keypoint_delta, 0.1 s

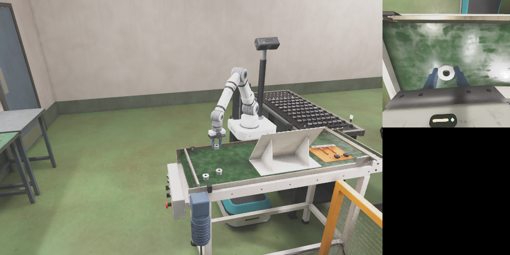R 149 849 1573, -1 100 0, 96 1 29, 40. Base. Camera 932, -1 41 91, 100 3 0

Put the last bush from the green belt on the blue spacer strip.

R552494513514500503490499496 B500500500
